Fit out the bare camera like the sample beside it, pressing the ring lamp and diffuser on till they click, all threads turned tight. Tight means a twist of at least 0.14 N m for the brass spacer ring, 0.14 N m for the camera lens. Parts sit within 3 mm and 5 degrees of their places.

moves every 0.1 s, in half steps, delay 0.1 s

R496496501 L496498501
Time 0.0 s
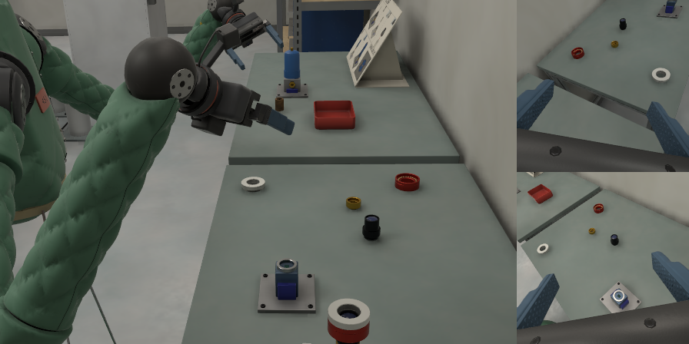C525 R496583470553555565579498439110e399653402 L498605656549549427413538467110e395674724

R496494503 L496494503
R496486503e502486498 L498486502e504490497
R496474503e502474500 L498476502e503478495
R496464501e500464500 L496466501e501468496
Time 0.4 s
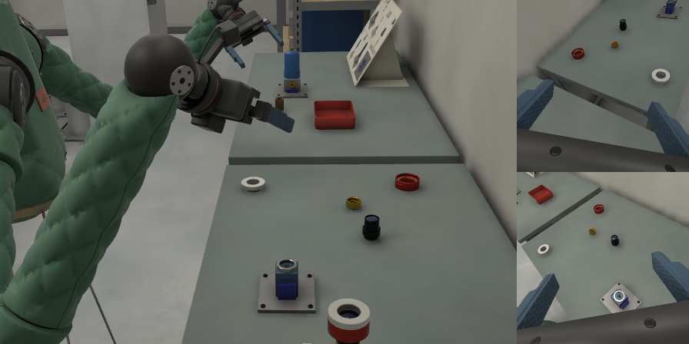C525 R496581470553555565579498439110e399652402 L498604656549549428413538467110e395673724

R496456501e502456498 L496456501e504460497
R496446501e505446495 L496446503e508454500
R498444502e507446494 L498446502e510452500
R498448502e505448497 L498450502e508454498
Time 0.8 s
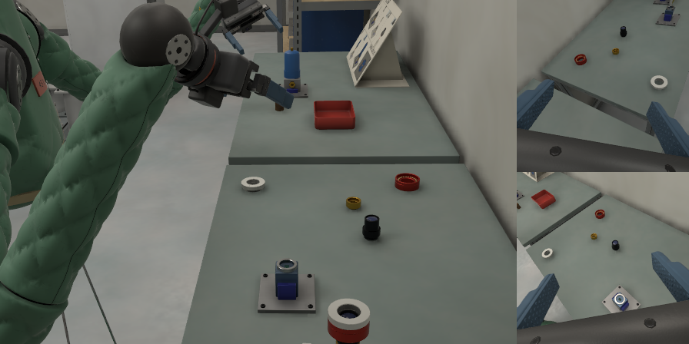C525 R496570470553555565579498439110e399640401 L498592656549549428413538467110e396662724

R496452503e502452498 L498454500e505456497
R496456501e500454498 L496456501e504458497
R496456501e502456498 L496456501e504460497
R496456503e502458500 L496458503e504462497
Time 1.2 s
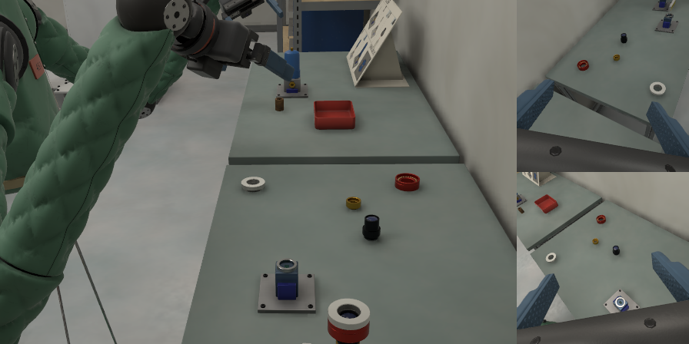C525 R496562470553555565579498439110e399633401 L498584656549549428413538467110e396655724

R496456503e502456500 L496456503e504460497
R496456503e502454498 L496456503e505460497
R496458501e502456498 L496458501e505462497
R496460501e500460500 L496462501e503464495
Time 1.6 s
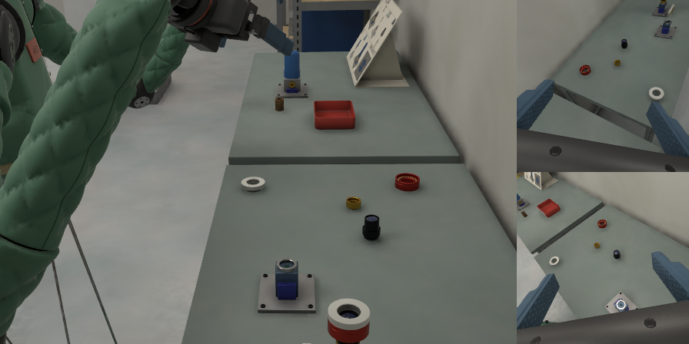C525 R496553470553555565579498439110e399624401 L498575656549549428413538467110e396646724

R496456501e502456500 L498458502e504460497
R496456503e502454498 L498456502e504458497
R496458503e502456498 L496458503e504460497
R496458503e502458500 L496460501e503462495
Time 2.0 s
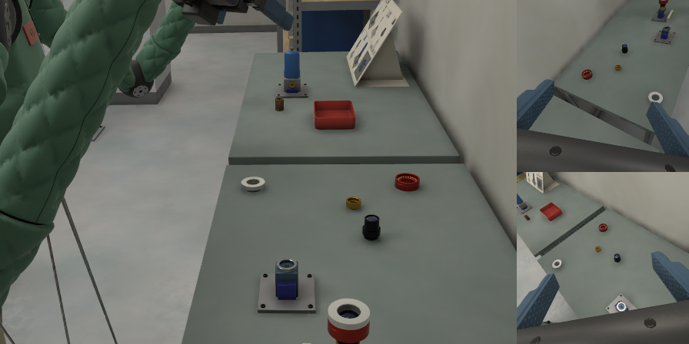C525 R496544470552555565579498439110e399615401 L498567656549549428413538467110e396637724

R496452501e504452497 L496454501e505458497
R496456501e502454498 L496458503e505460497
R496462503e500460500 L496464503e501464496
R496472503e496468503 L496474503e496470493
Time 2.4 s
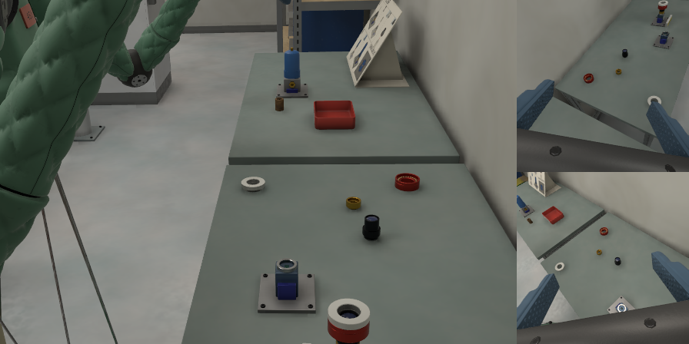C525 R496535470553555565579498439110e399607401 L498558656549549428413538467110e396628724

R496486503 L496486503e499486494
hold
L498496500
R498494500
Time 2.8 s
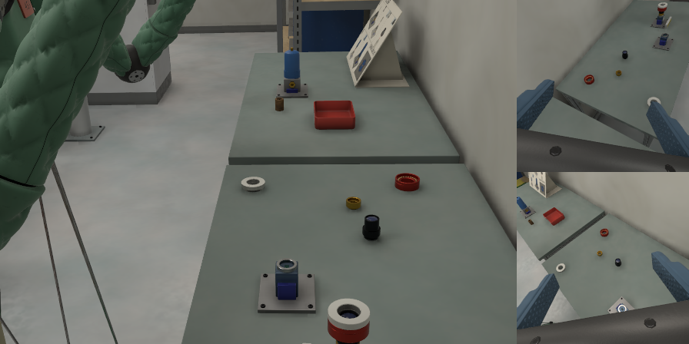C525 R496533470553555565579498439110e398603402 L498556656549549428413538467110e394625724

hold
hold
R500504508498500500500
R506518521496502501495
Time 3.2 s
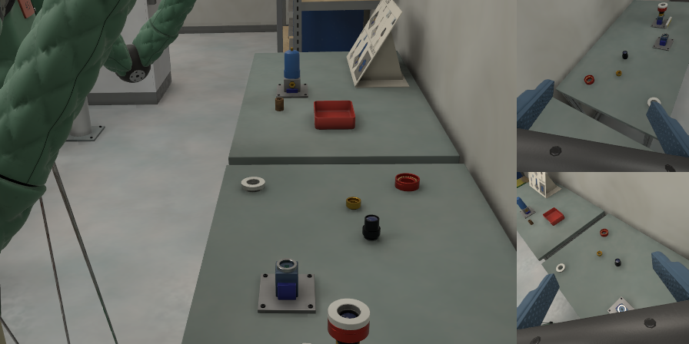C525 R496534471552555565579497439110e398603402 L498556656549549428413538467110e395624724

R517536535495504503500
R526552546493504506495
R533566559491504506500
R536578568491506506496
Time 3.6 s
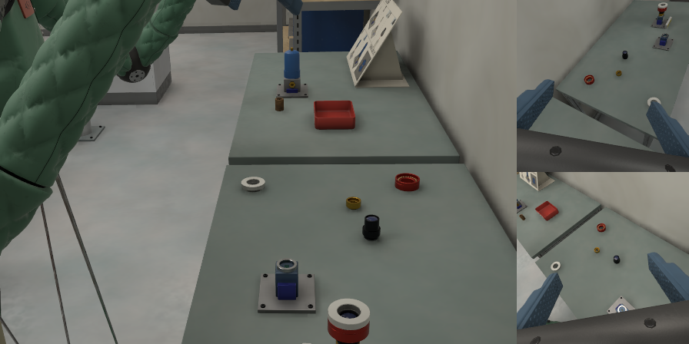C525 R501543478552559561577497437101e398602401 L498556656549549428413538467110e395624724

R542586573489508506500
R542584573489508506495
R542586575489508506500
R542586577487508507496
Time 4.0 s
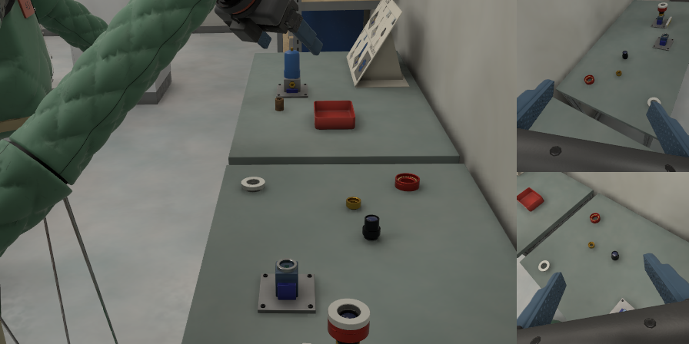C525 R513565496552568552574496433092e402593397 L498556656549549428413538467110e395624724

R536572564489506504500
R526554548493506504500
R519542541495504503500e543436491
R518538537495504503500e545432493
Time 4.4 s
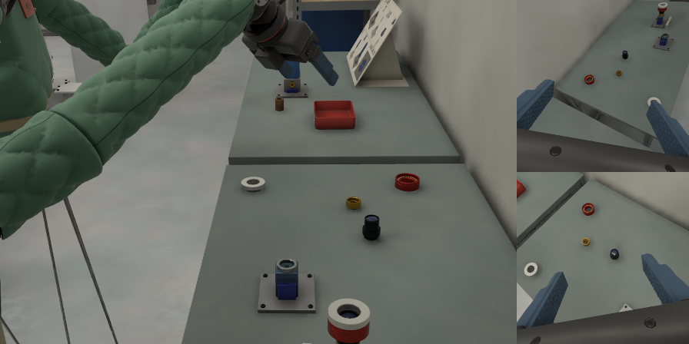C525 R520579508551573546571494430088e411578394 L498556656549549428413538467110e395624724

R519542535494504501496e550486514
R522544538494504501500e555552538
R523548544495504503500
R526552548493506504496
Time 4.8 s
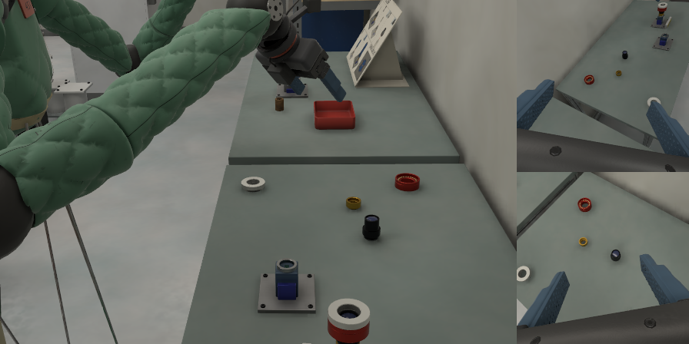C525 R524588515551576541569492428084e418578397 L498555656549549428413538467110e395624724

R533566559491506504500
R539578570489508504496
R542586575489508506500
R542588575489508504496
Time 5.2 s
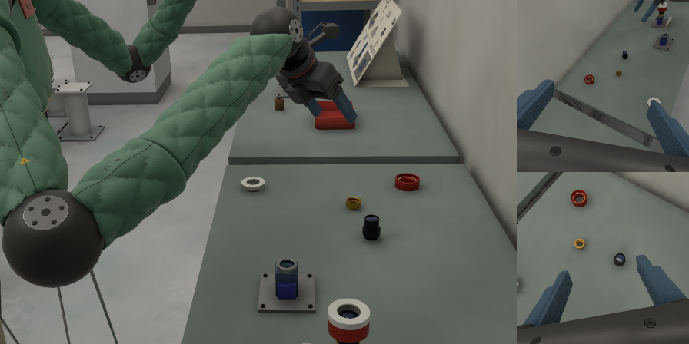C525 R533604528550580533566490426076e431596411 L498556656549549428413538467110e395624724

R541586571489510504500
R539590572487510505496
R539590570487508505500
R538584564489508504497
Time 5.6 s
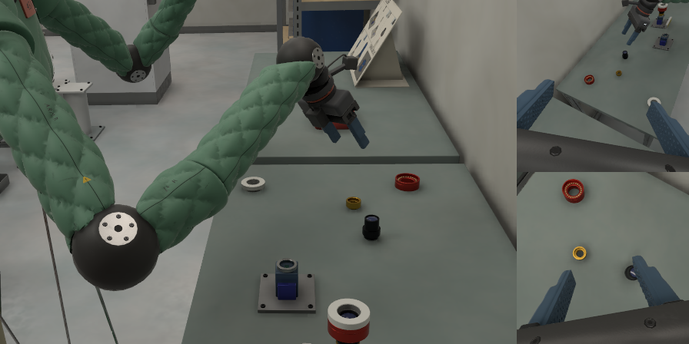C525 R544627545547585521561485422068e446615436 L498556656549549428413538467110e395624724

R532576555490508502500
R526570548492508502500
R519558535494506501500
R513546526494504501497
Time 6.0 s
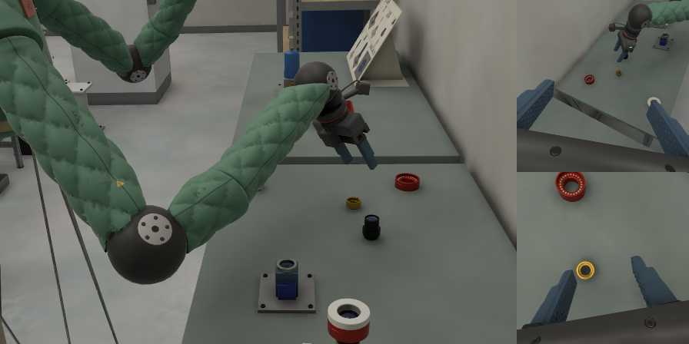C525 R550642555546588514558482420065e451621447 L498556656549549428413538467110e395624724

R507536515496504501500
R504526507498502500500e504518528
hold
R498500498
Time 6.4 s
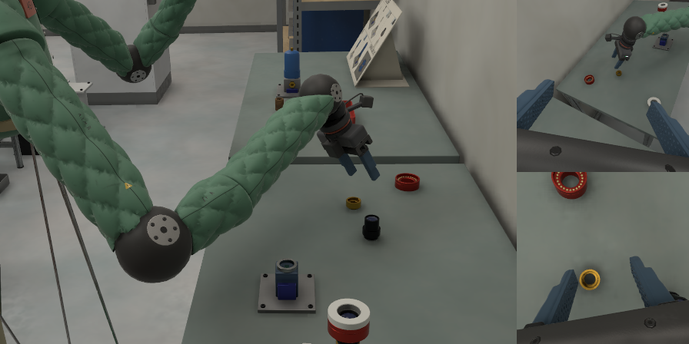C525 R552649558546588511557480420062e452625453 L498556656549549428413538467110e395624724

R498496498
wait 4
R498494498
hold
hold
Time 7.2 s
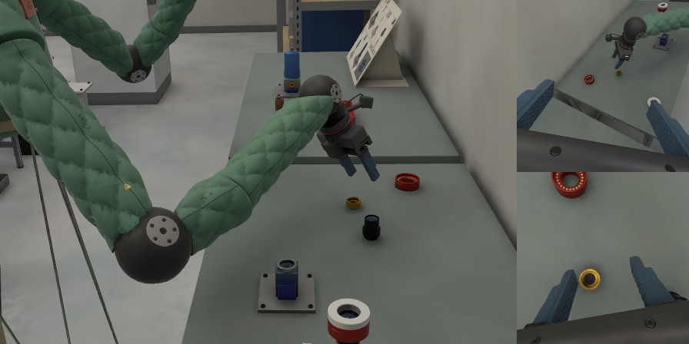C525 R552649558546588511557480420062e452625453 L498556656549549427413538467110e395624724

R496498501498500502500
R492510502498500509500
R487522505495500517500
R483528506494500528500
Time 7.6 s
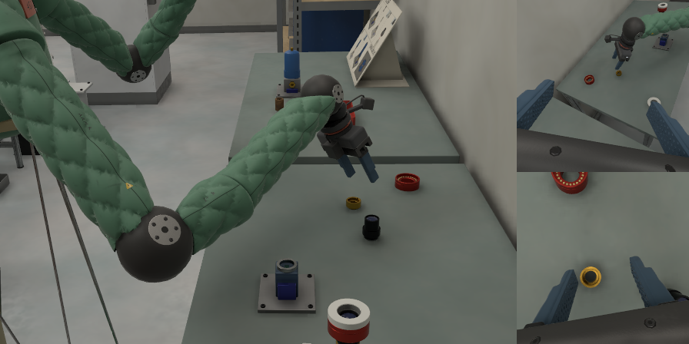C525 R551651558542590510557482420062e453625454 L498556656549549428413538467110e395624724

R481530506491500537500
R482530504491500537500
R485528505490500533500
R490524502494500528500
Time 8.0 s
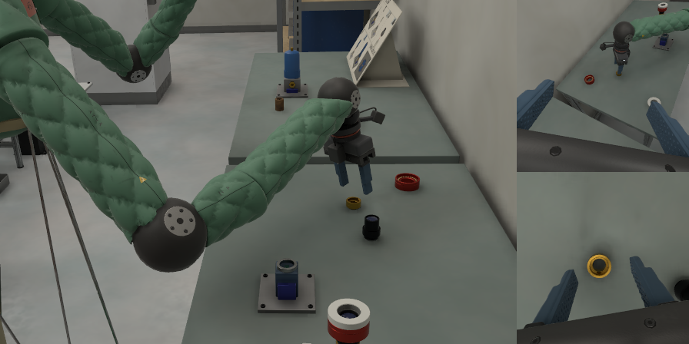C525 R548658560518598504561492421062e457625461 L498556656549549427413538467110e395624724

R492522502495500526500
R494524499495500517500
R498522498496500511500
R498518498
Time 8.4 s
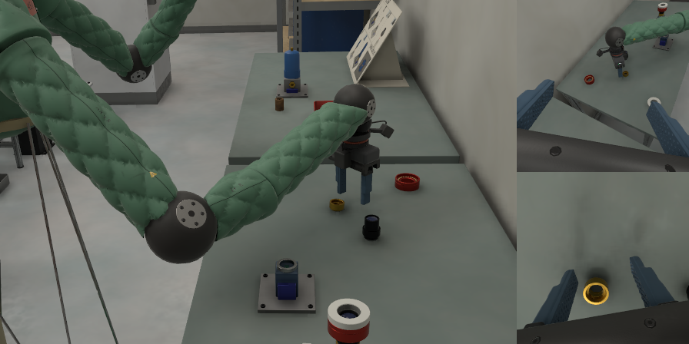C525 R547664560501600500561499421062e461625467 L498556656549549427413538467110e395624724

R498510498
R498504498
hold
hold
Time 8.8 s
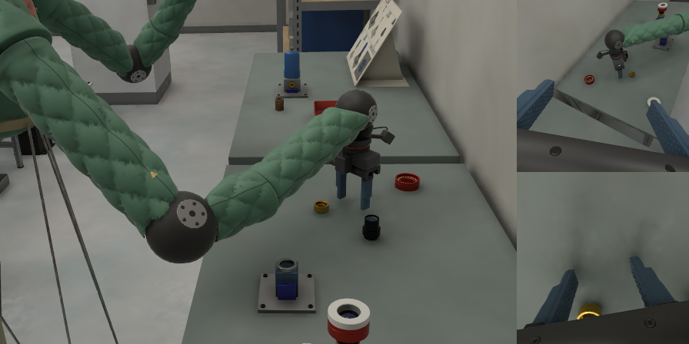C525 R547666560500600500561500421062e461626468 L498556656549548427413538467110e395624724

R500478498e505500515
R496460499e510492508
R473456495e514474481
R449464490e504474462
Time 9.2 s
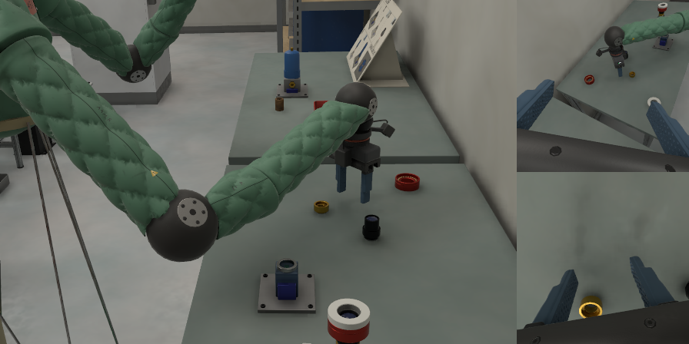C525 R545660560500600500561499421062e462623465 L498556657549548427413537467110e395624724

R439482484e489490466
R438500486
R447514489
R462522494
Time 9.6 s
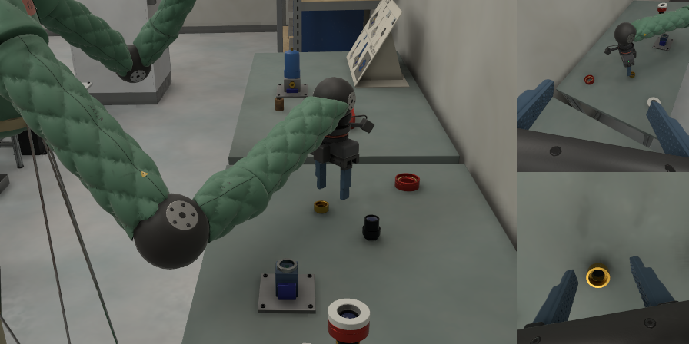C525 R534659558501600500562499421062e459622458 L498555656549548427413538467110e395624724

R478528494
R493526497
R498522498
R498514500
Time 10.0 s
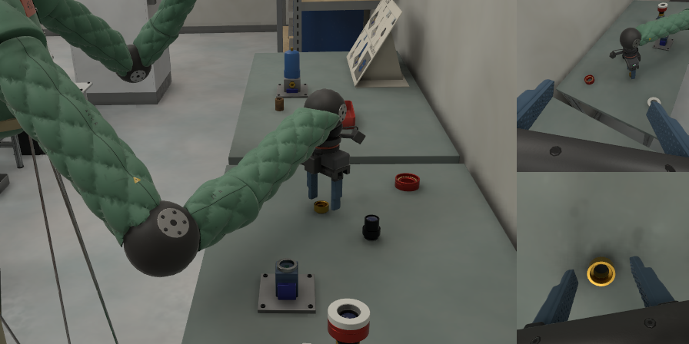C525 R530665557500600500561499421062e455624456 L498556656549549427413538467110e395624724

R498506500
hold
hold
hold
R491498498
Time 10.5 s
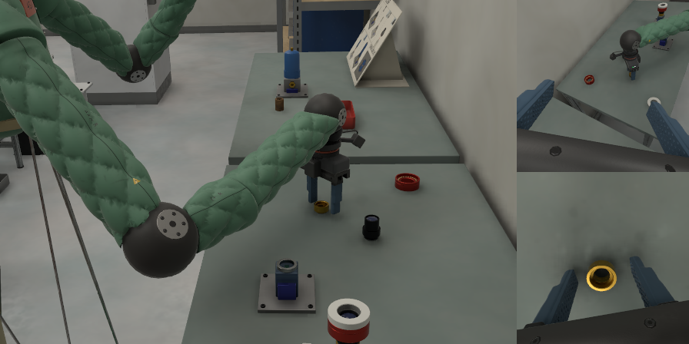C525 R530667557500600500561500421062e454625456 L498556656549549427413538467110e395624724

R487498497
hold
R496496499
hold
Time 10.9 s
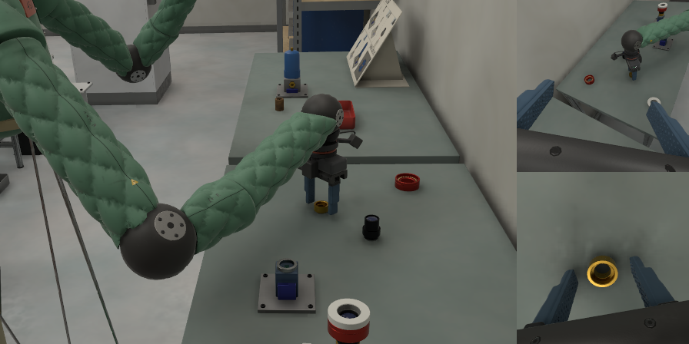C525 R528667556500600500561500421062e454625455 L498556656549549427413538467110e395624724

hold
R498498500500500500460
R498498500500500500460
R498496498500500500460
R498496498502500500460
R498496500502500500490
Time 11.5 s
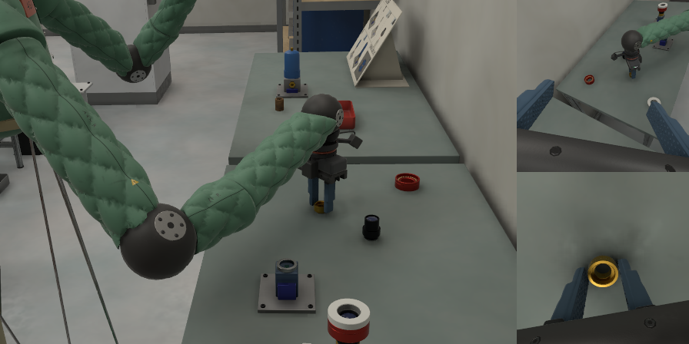C525 R528667557500600500561500421033e454625455 L498556656549549427413538467110e395624724

R498498500500500500490
R498494498500500500490
R497478496500494500500
R496460491500484500500
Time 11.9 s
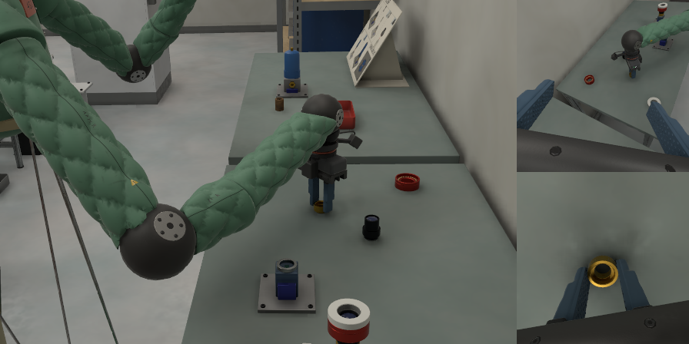C525 R528667557500600500561500421033e454625455 L498556656549549427413538467110e395624724

R488452464500466500500e506472470
R478452431500446500500
R471458408500424500500
R469462398500408500500
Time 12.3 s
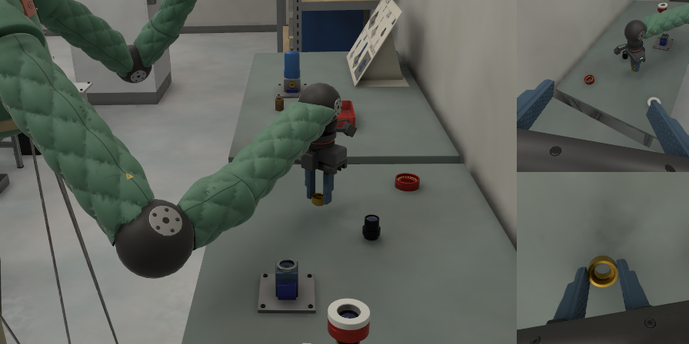C525 R526658549500600500579500439033e453618446 L498556657549548427413537467110e395624724

R469468398500402502500
R470472406500402502500
R473474410500400500500e469430427
R474474412500400500500
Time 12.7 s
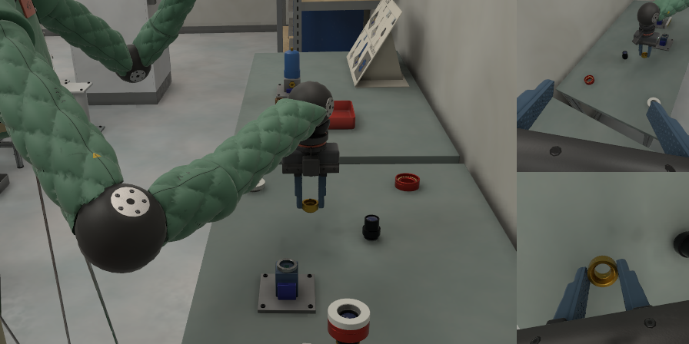C525 R519652528500600500600500506033e447600424 L498555656549549428414538467110e395624724

R472476414500402500500
R470474412500402500500
R469476408498402500500
R471476408498406500500
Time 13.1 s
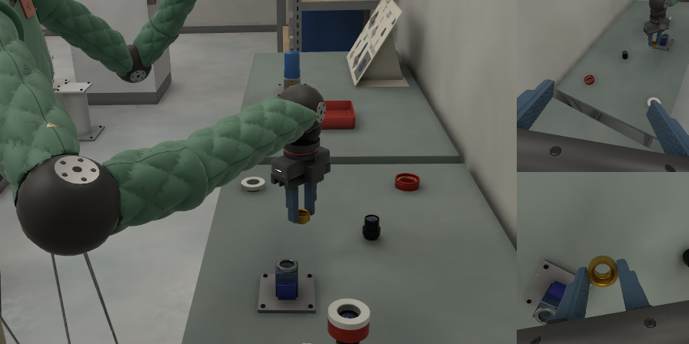C525 R514647508501600501569499572033e437582407 L498555656549549428413538467110e395624724

R472474412500416500500
R472474416500426500500
R477478427500442500500
R482482440500458500500
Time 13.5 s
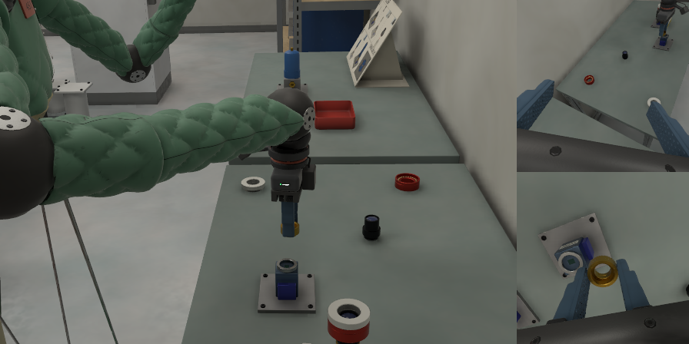C525 R507642487501600501507499600033e422559394 L498555656549549428413538467110e395624724

R485484456498472500500
R488488472498482500500
R493492487
hold
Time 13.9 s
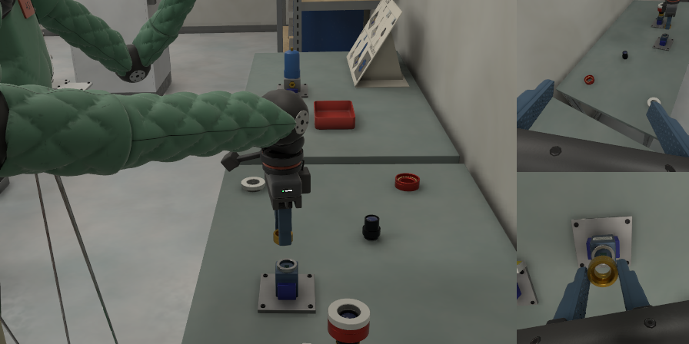C525 R505639478500600500488500599033e418552391 L498555656549549428413538467110e395624724

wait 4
R496496503
hold
R496496503
hold
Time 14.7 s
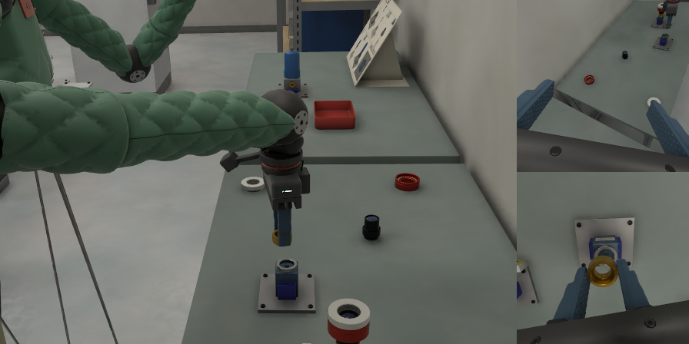C525 R504639478500600500487500599033e418551391 L498555656549549428413538467110e395624724

hold
R500502502
R503512505
R504522507
R503526505
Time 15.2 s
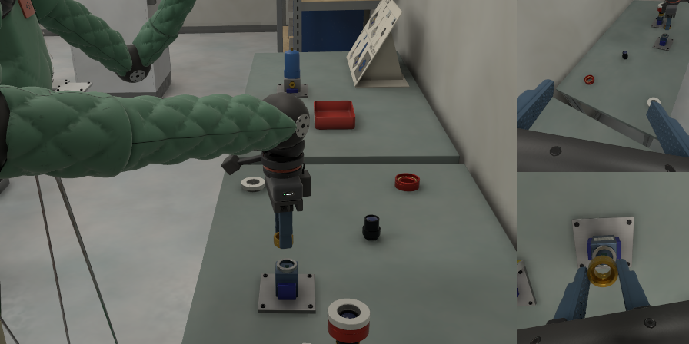C525 R505642479500600500487500599033e419553392 L498555656549549428413538467110e395624724

R500526502
R498524502
R496518503
R498514500
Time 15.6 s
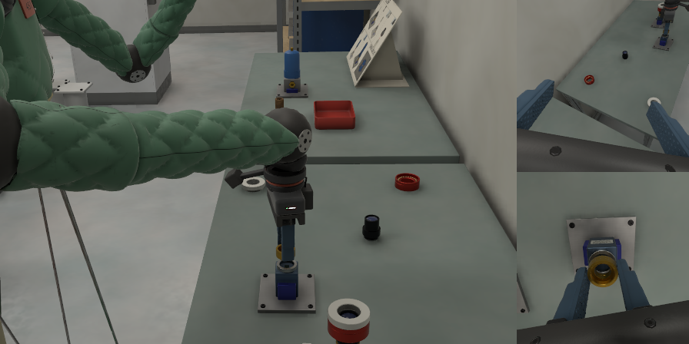C525 R506648479500600500487500599033e420557393 L498555656549549428413538467110e395624724

R498508500
R498506502
R498502500
R498502500
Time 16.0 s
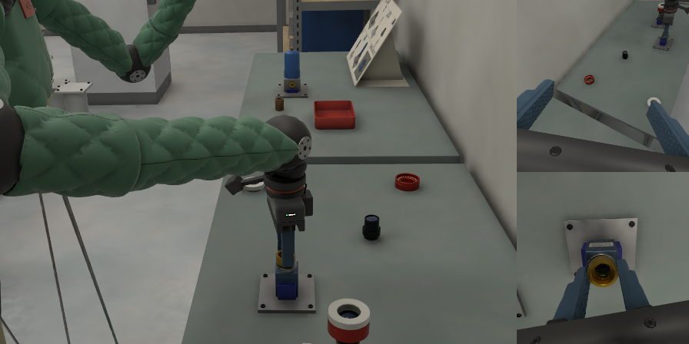C525 R506651479500600500487500599033e421558393 L498555656549549428413538467110e395624724

hold
R498504500
hold
hold
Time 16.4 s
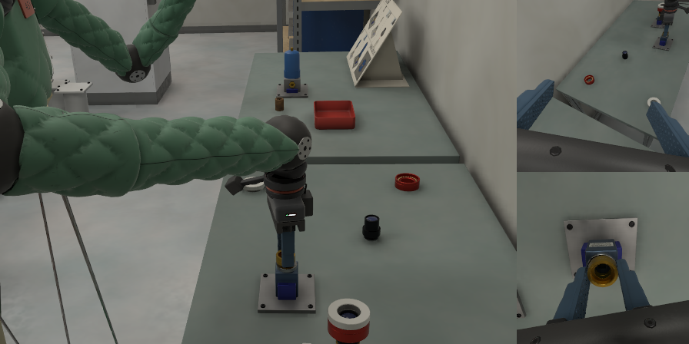C525 R506651479500600500487500599033e421558393 L498555656549549428413538467110e395624724

hold
hold
hold
R498502500
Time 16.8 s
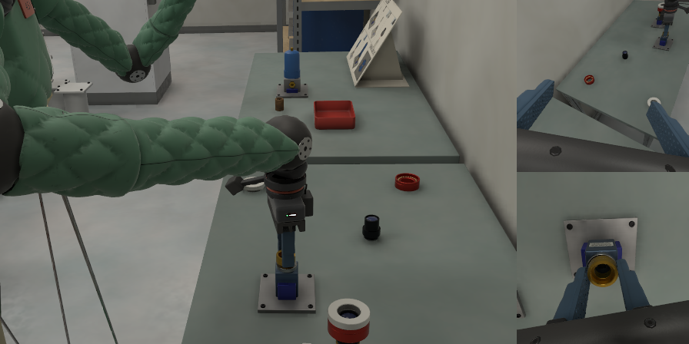C525 R506651479500600500487500599033e421558393 L498556656549549428413538467110e395624724

R498502498
R496502499
R494502501
hold
hold
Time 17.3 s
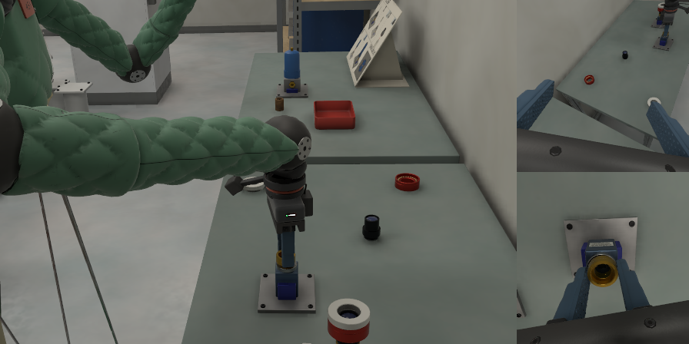C525 R506651479500600500487500599033e421558393 L498556656549549428413538467110e395624724

R496502503
hold
R497502505
R498502502
hold
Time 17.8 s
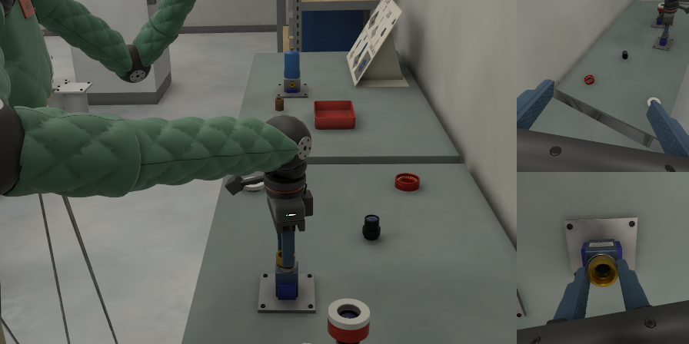C525 R506651479500600500487500599033e421559393 L498555656549549428413538467110e395624724

R500502502
R500502500
R500502498
R496498503
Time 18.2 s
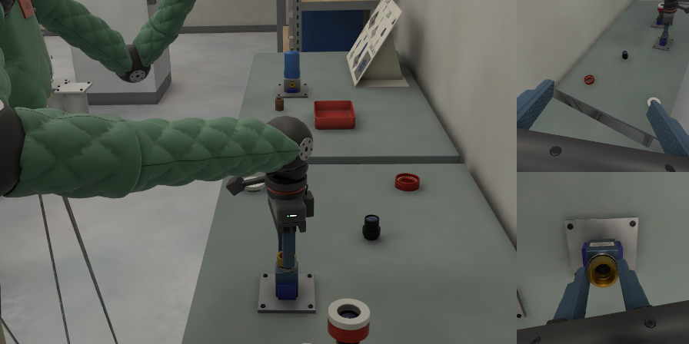C525 R506651479499600500487500599033e421559393 L498556656549549428413538467110e395624724

R497500505
hold
R496502503
hold
R496504501
hold
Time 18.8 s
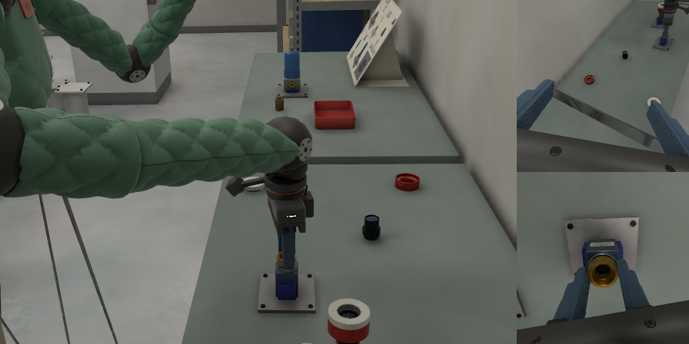C525 R506651479500600500487500599033e421559393 L498555656549549428413538467110e395624724

R498502500
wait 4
R498502502
R498502500
R500502498
R498502498
hold
R496502499
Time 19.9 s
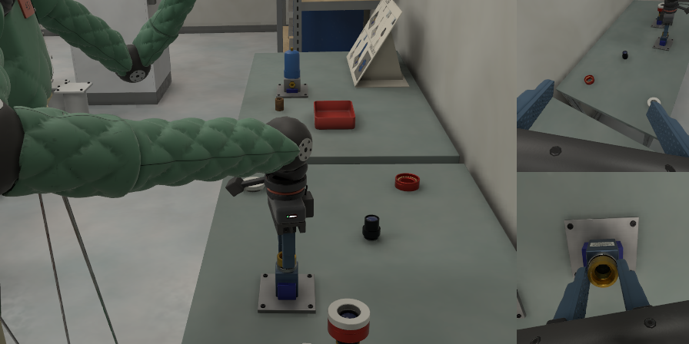C525 R506651479500600500487500599033e421558393 L498555656549549428413538467110e395624724

hold
R494502501
hold
R496502503
hold
R497502505
hold
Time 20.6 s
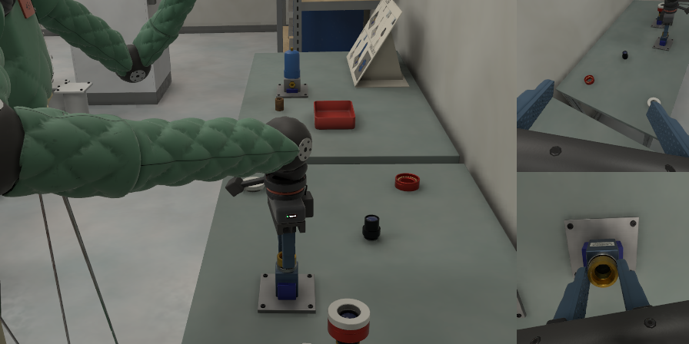C525 R506651479500600500487500599033e421558393 L498555656549549428413538467110e395624724

R501502504
hold
R500502502
R502500502
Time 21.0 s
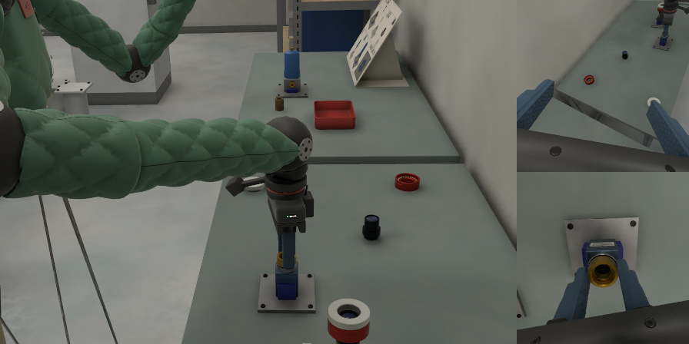C525 R506651479500600500487500599033e421559393 L498555656549549428413538467110e395624724

R502502500
R504502499
R504502497
R502500498
R498496500500500500500
hold
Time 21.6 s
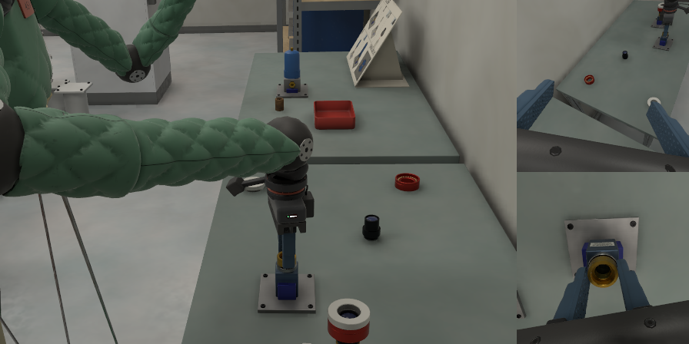C525 R506651479499600500487500599033e421559393 L498556656549549428413538467110e395624724

hold
hold
hold
R498498500500546498500
